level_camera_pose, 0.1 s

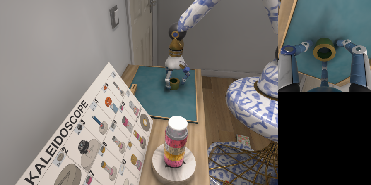R 144 507 737, 0 100 0, -99 0 12, 74, tips 0 -45 147, 39 22 147, -39 22 147. Base. Camera 1364, -3 61 79, 100 5 0
R536627434500600500401500512074t500500500i500500500m500500500 B500500500

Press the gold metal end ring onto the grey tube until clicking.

R536629434500600500401500512074t500501499
